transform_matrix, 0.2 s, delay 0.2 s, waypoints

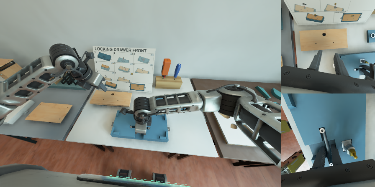R 303 21 33, 0 1 -100, 100 0 0, 18. L 425 233 196, 33 -9 -94, -29 -96 0, 34. Base. Camera 117 7 533, 65 6 -76, 9 -100 0
right matrix: 0.002 1.000 0.000 0.303 1.000 -0.002 0.011 0.021 0.011 0.000 -1.000 0.033; gripper: 0.018
left matrix: 0.898 -0.288 0.332 0.425 -0.272 -0.958 -0.095 0.233 0.345 -0.005 -0.939 0.196; gripper: 0.034
base: 0.000 0.000 0.000

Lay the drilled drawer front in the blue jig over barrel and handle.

right matrix: 0.012 1.000 0.001 0.303 1.000 -0.012 0.002 0.021 0.002 0.001 -1.000 0.039
left matrix: 0.898 -0.288 0.332 0.426 -0.272 -0.958 -0.095 0.233 0.345 -0.005 -0.939 0.195
